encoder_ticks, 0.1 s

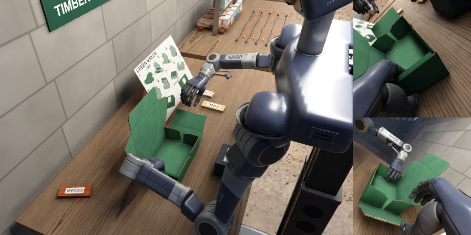R joints 79 63 -98 74 137 -75 -100, 434 -255 991, 11 52 -85, 16 83 53, 50, tips 15 15 124, 21 81 126, 4 79 125, -12 81 122, -28 79 109. L joints 40 22 -48 81 56 -88 -81, 426 110 867, 1 -5 -100, 0 100 -5, 4, tips 15 -38 123, 22 -56 125, 5 -56 122, -12 -58 120, -26 -56 109. Torso joints 685. Base. Camera 50 733 1767, 33 -70 -63, -91 -42 -1
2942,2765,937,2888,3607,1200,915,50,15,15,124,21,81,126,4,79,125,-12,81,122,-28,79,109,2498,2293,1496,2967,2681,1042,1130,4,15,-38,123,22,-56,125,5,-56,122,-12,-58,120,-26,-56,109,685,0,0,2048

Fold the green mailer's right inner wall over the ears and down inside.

2957,2751,946,2853,3612,1172,893,46,15,17,124,21,76,126,4,76,125,-12,76,122,-28,79,109,2498,2292,1496,2958,2679,1047,1124,0,15,-56,115,20,-48,121,5,-49,119,-12,-59,120,-26,-55,109,685,0,0,2048
